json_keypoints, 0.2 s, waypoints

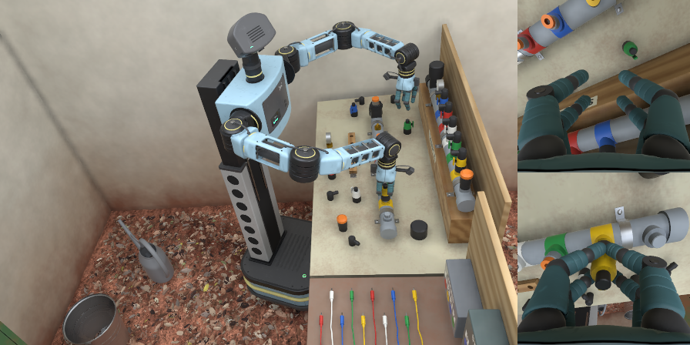R 532 -82 124, -4 -1 -100, 12 -99 0, 0, tips 20 -4 128, 19 9 129, -19 11 130, -19 -12 130. L 517 330 214, 0 0 -100, 15 99 0, 34, tips 19 25 131, 19 -26 131, -19 -25 131, -19 25 131. Base. Camera 828 -1234 1380, -43 61 -67, 89 41 -20
{"right": {"points": [536.9, -80.7, 244.0, 530.9, -71.7, 124.0, 533.2, -91.5, 124.1], "thumb": [20.0, -4.4, 128.0], "index": [18.6, 8.9, 129.2], "middle": [-18.6, 11.1, 130.2], "ring": [-18.6, -12.3, 130.4]}, "left": {"points": [516.6, 330.8, 333.8, 521.0, 357.3, 213.7, 512.6, 303.6, 213.9], "thumb": [18.5, 25.0, 130.9], "index": [18.6, -25.6, 131.4], "middle": [-18.6, -25.0, 131.0], "ring": [-18.6, 25.4, 131.1]}, "base": [0.0, 0.0, 0.000]}

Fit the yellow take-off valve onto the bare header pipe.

{"right": {"points": [536.4, -81.1, 240.6, 530.2, -72.0, 120.7, 532.6, -91.8, 120.7], "thumb": [18.0, 7.6, 121.0], "index": [18.6, -14.1, 115.2], "middle": [-18.6, -14.9, 114.2], "ring": [-18.6, 15.7, 114.4]}, "left": {"points": [517.1, 330.8, 333.5, 521.4, 357.5, 213.5, 513.0, 303.6, 213.6], "thumb": [18.5, 25.7, 130.8], "index": [18.6, -26.3, 131.3], "middle": [-18.6, -24.7, 131.0], "ring": [-18.6, 25.2, 131.1]}, "base": [-0.1, 0.1, 0.000]}
